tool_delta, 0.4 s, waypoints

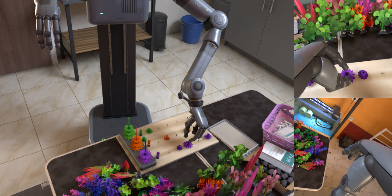R -291 414 883, 0 100 0, 15 0 -99, 96, tips 17 -13 122, 29 106 123, 6 107 125, -18 107 121. L 208 875 896, -41 89 -22, -68 -13 72, 5, tips 17 -31 124, 25 -62 125, 6 -44 75, -13 -41 67. Camera 929, 2 60 80, 100 -3 0

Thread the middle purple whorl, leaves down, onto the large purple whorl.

R500500500 L493491518500500500497t500497500i500502500m500500500r500500499
